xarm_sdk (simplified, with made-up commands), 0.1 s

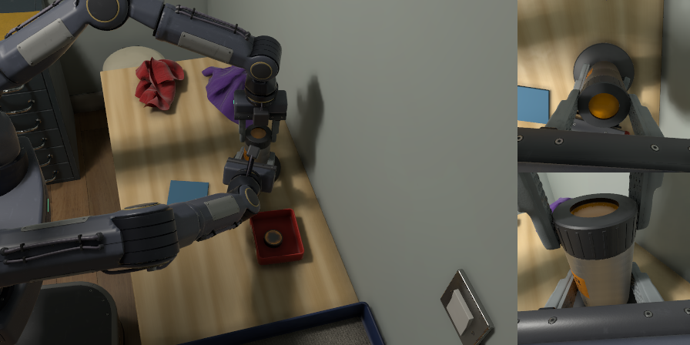R 646 165 863, 33 88 -35, 94 -35 0, 60. L 644 158 938, 0 0 -100, 99 -12 0, 59. Base. Camera 455 -733 1917, 14 62 -77, 99 -16 5
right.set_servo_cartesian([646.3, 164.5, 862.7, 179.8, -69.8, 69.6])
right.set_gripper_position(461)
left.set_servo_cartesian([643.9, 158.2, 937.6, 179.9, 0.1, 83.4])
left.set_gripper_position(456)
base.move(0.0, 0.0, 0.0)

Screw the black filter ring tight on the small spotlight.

right.set_servo_cartesian([646.6, 165.1, 862.7, 179.2, -69.9, 70.4])
right.set_gripper_position(385)
left.set_servo_cartesian([644.2, 158.7, 937.7, 180.0, 0.1, 85.4])
left.set_gripper_position(386)
